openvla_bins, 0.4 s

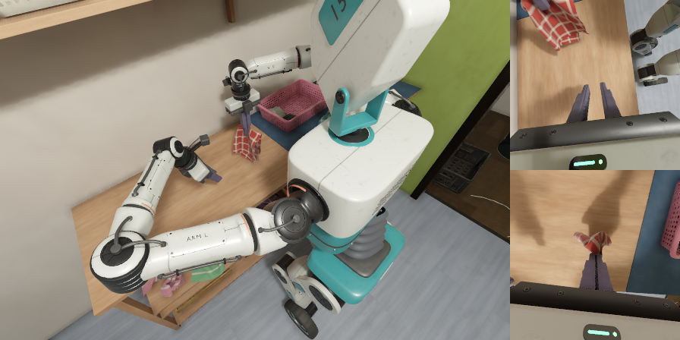R -33 -162 960, 9 65 75, 83 -47 31, 3. L -147 21 842, 33 29 90, 64 63 -44, 24. Base. Camera 773, -9 -66 -75

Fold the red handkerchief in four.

128 120 119 128 128 128 0 128 128 128 128 128 128 49 128 128 128
